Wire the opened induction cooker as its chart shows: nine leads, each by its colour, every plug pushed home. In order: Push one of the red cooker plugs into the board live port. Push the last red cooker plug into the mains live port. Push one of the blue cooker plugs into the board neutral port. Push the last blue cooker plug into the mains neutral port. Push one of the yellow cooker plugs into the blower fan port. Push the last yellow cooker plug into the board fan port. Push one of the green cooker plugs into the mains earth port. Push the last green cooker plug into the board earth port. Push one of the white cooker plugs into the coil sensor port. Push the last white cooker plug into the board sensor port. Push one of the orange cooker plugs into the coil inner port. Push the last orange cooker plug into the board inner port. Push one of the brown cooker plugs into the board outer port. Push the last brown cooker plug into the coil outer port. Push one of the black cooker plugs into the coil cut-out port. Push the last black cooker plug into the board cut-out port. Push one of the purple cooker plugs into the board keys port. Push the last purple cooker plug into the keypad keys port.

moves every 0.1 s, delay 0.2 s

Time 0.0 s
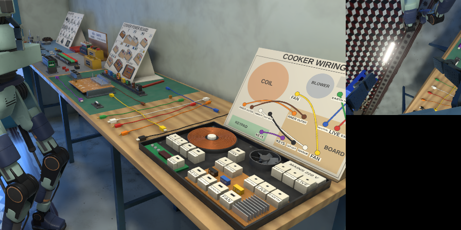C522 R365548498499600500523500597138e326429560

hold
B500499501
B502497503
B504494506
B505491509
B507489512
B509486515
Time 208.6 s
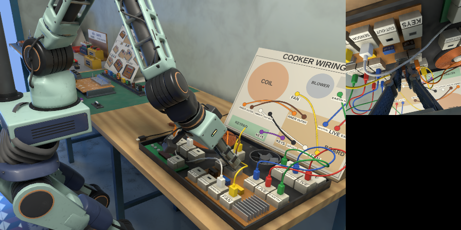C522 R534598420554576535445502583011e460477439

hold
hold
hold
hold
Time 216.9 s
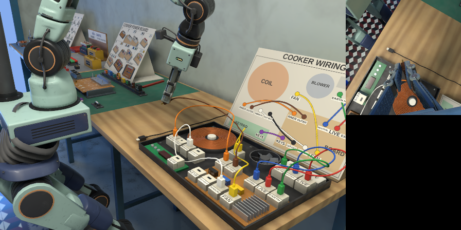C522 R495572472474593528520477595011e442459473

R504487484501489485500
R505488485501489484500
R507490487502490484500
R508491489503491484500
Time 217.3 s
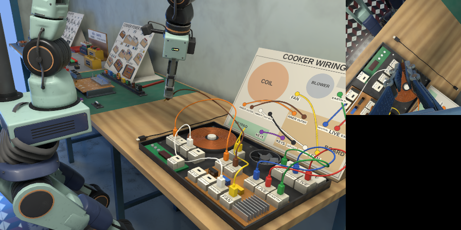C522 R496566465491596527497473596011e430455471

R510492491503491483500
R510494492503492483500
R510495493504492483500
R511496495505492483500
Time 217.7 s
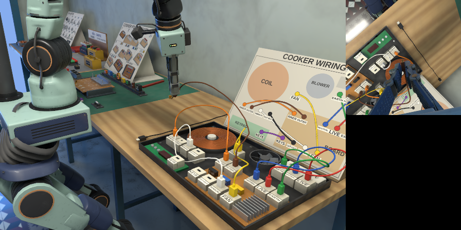C522 R500563461512594531478472593011e422454470

R512496495505492483500
R511498495505492483500
R511501496505492483500
R511504498504492483500
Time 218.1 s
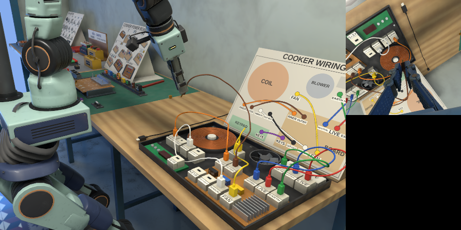C522 R505562459530586541459472587011e421454469

R510512502500493483500
R508522506495494485500
R505534509489498489500
R501545509486501492500
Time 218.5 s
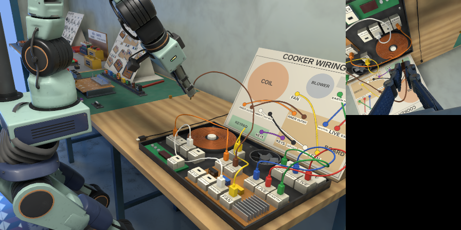C522 R510567460545576546445483581011e426455467

R495549503490501496500
R490545496495501499500
R485534491
R481520489
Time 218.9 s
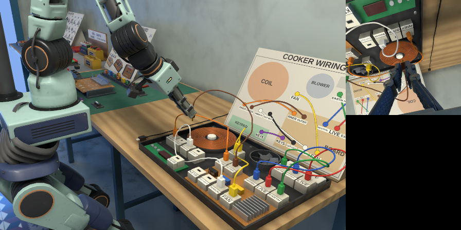C522 R508586461551578535445499583011e435457465

R483510490
R489506492
R495503496
hold
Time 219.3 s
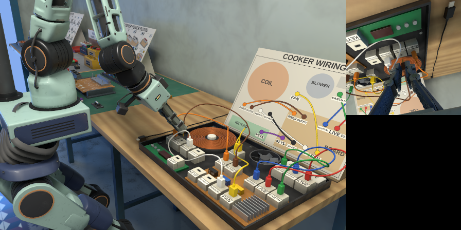C522 R502592457552578535445499583011e439459461

hold
hold
hold
hold
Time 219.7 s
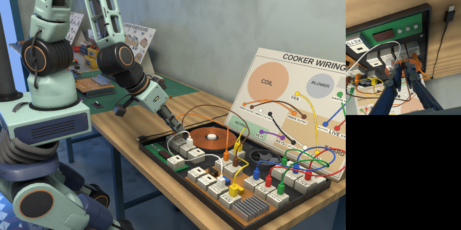C522 R501592456551578535445499583011e439459461

R500503501
R500506501500499499500
R500506501
R499505500
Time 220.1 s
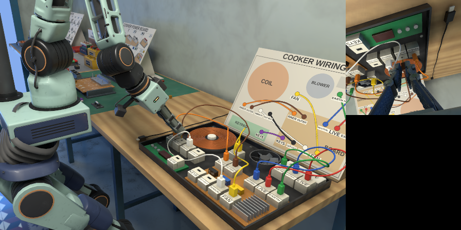C522 R501594457551578535444499583011e440459461

R499505500
R500505500
R500508500
R500510500
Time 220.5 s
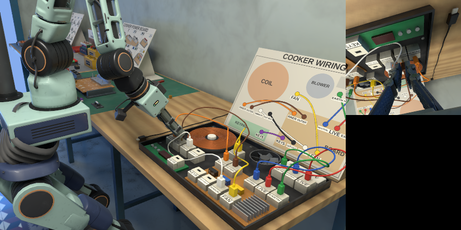C522 R501596457552578535444500583011e443460460

R500512500
R500513500
hold
hold
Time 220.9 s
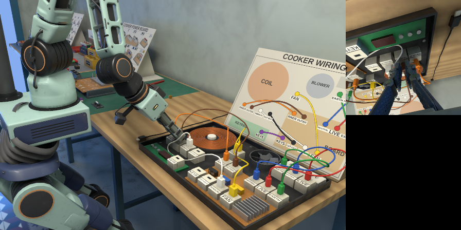C522 R501598457553577536444500583011e446462458

R500504500
R500499500
hold
R500499500499500501500
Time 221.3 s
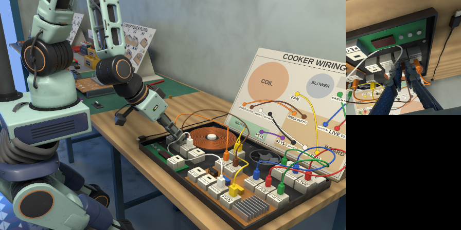C522 R501598457552578536444499583011e445462458

hold
hold
R499499500500500500514
hold
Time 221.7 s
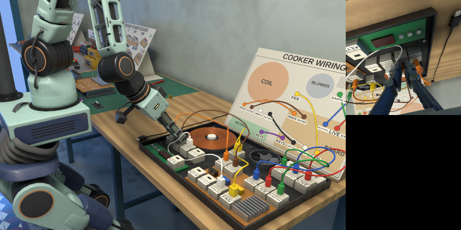C522 R501598457551578535444500583011e445461459

hold
hold
R500499499
R495492496500500501500
R490483493
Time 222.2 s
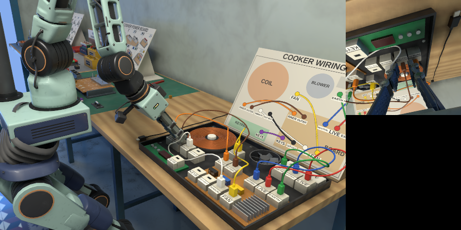C522 R501597457551578535444500583025e444461459

R485474490501499498500
R482469490503497496500
R481472496504494501500
R482479502502491508500
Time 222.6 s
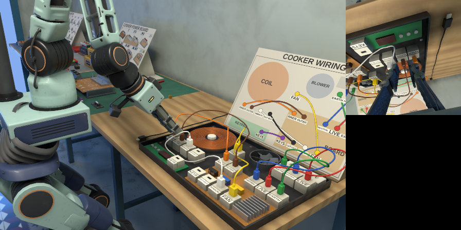C522 R496589453552577536443500582025e432457461

R487489507499491513500
R492497510496492516500
R496503512495492516500
R496504513494492516500
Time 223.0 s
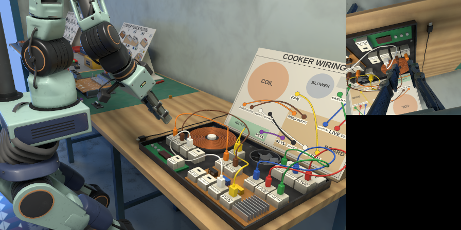C522 R489581454538583542435492576025e425454466

R494504513493493516500
R493503513491494516500
R493501513490495515500
R492500514489496514500
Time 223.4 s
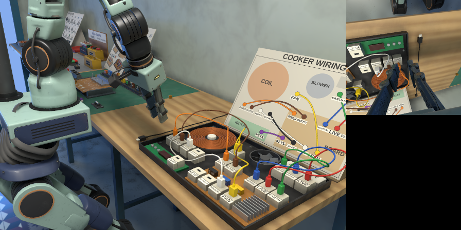C522 R487582459512593535430483569025e427455469

R490499514488497514500
R489498515488499514500
R488497514487500513500
R488496514486501512500
